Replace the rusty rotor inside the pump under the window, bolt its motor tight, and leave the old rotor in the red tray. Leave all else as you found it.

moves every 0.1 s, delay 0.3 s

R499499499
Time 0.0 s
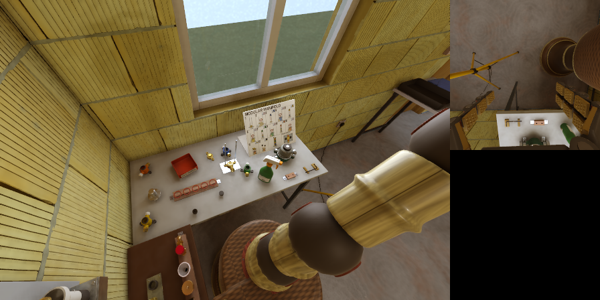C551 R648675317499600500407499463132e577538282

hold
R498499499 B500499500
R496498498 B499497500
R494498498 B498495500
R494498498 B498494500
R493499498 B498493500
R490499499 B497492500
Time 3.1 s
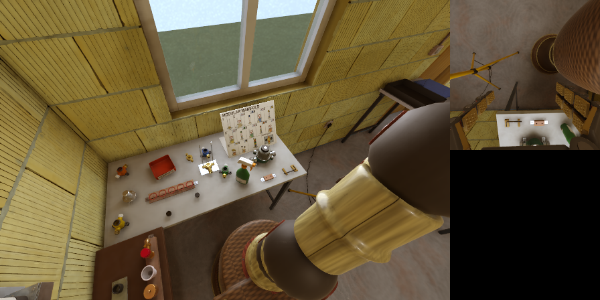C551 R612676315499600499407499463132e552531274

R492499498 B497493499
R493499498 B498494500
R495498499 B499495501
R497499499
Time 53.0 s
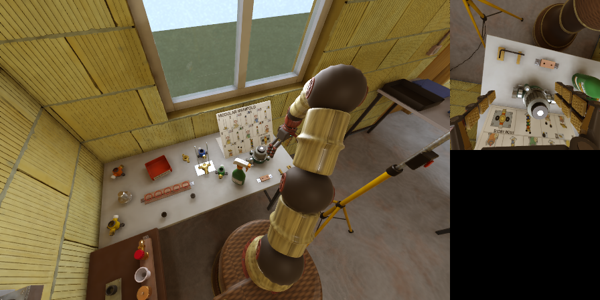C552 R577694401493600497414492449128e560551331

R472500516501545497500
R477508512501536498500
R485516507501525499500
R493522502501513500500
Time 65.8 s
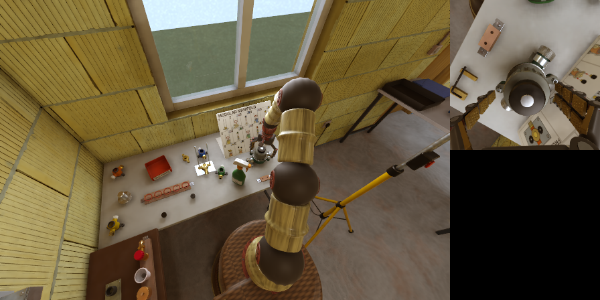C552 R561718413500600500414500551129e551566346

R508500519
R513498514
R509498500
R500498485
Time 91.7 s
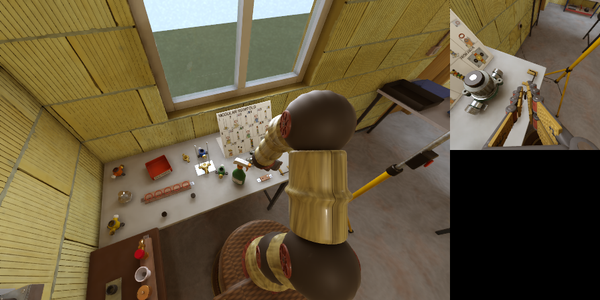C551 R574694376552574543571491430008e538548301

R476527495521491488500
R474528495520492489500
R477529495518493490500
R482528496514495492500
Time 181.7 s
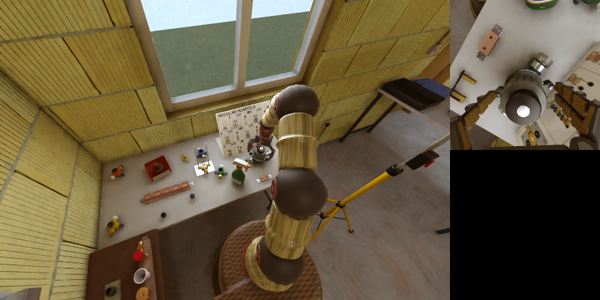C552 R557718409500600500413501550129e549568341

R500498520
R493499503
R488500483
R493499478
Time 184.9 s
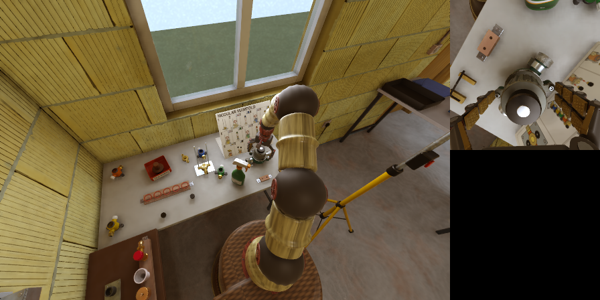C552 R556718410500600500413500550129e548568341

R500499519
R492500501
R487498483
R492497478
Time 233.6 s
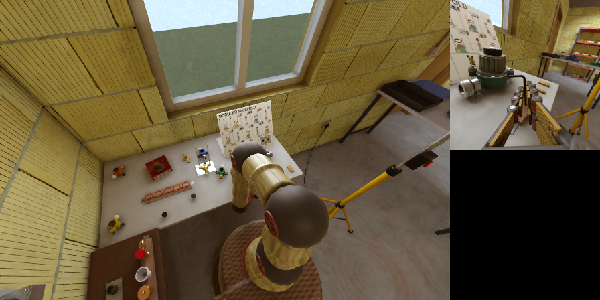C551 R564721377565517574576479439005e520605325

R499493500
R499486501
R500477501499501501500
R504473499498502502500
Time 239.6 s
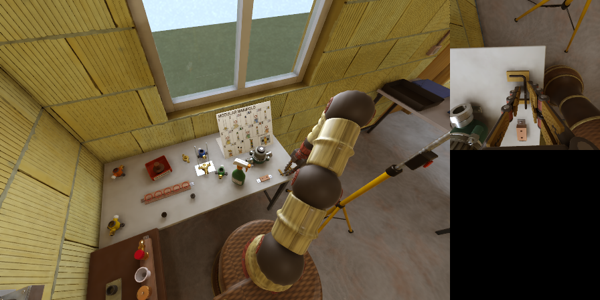C552 R601730386483598497537504407021e585572340

hold
R499491498
R499481498
R500467499
R499457499
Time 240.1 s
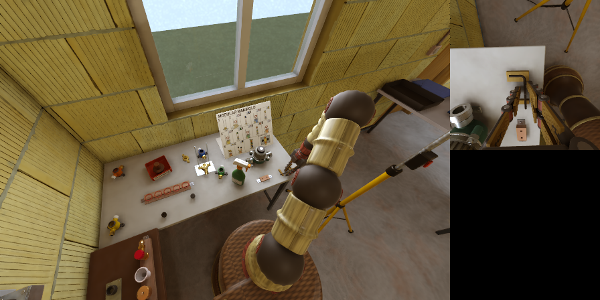C552 R601730386483598497537503407021e584571340

R500450499
R499448498
R500450499
R499453499
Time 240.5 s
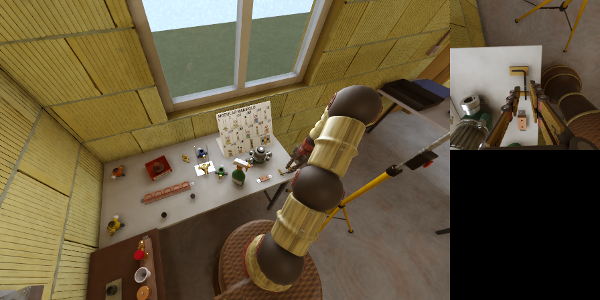C552 R601719386483598497537504407022e581564335

R500463499
R499473499
R499486499
hold
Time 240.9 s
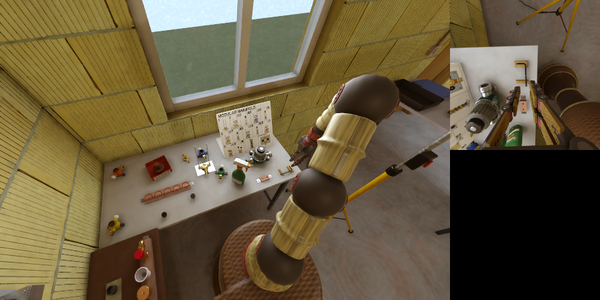C552 R601699386483599497537504407022e576553326

hold
hold
hold
hold
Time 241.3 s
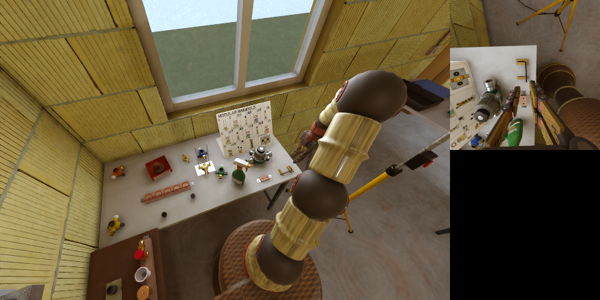C552 R601692386483598497537504407022e574550324

hold
hold
hold
hold
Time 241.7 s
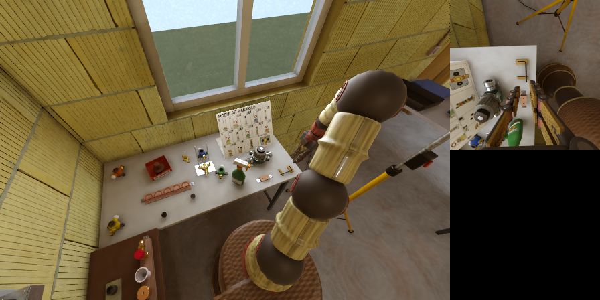C552 R601692386483598497537503407022e574550323

hold
hold
hold
hold
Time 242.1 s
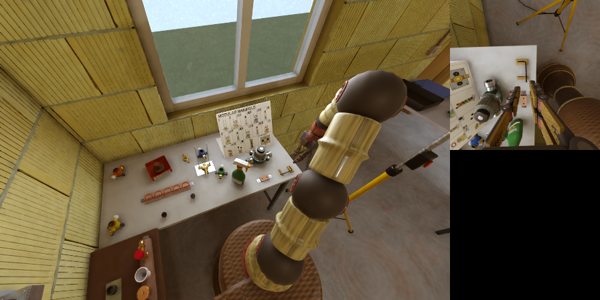C552 R601693386483598497537503407022e574550323

done
